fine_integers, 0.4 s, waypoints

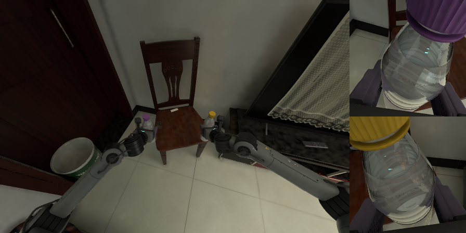R 641 -191 710, 81 6 -58, 8 -100 1, 62. L 628 146 711, 81 -12 -57, -15 -99 -1, 62. Base. Head 0 50. Camera 237 0 1283, 64 0 -76, 0 -100 0
64101,-19140,71042,-27608,-1176,-14264,6228,62766,14560,71111,27238,-2080,14207,6183,0,0,0,6,8701

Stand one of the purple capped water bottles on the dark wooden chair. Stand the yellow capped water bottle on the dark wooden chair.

77409,-16228,64194,-27314,-1558,-14375,5262,73817,5247,64281,26469,-3592,13932,5203,-16,-12,0,8,8701
